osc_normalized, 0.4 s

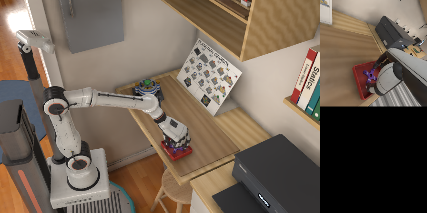R 548 -26 37, 0 -1 -100, 85 -52 1, 40, tips 21 25 177, 22 109 178, 9 64 89, -15 61 79, -31 60 72. Base. Camera 215 -1037 1245, 18 73 -67, 97 -23 1

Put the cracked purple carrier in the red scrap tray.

[0.000, 0.000, 0.000, 0.000, 0.000, 0.000, 0.38, -0.006, -0.068, 0.007, -0.007, 0.063, 0.006, 0.000, 0.000, 0.000, 0.000, 0.000, 0.000, 0.000, 0.000, 0.000, 0.000, 0.000, 0.000]
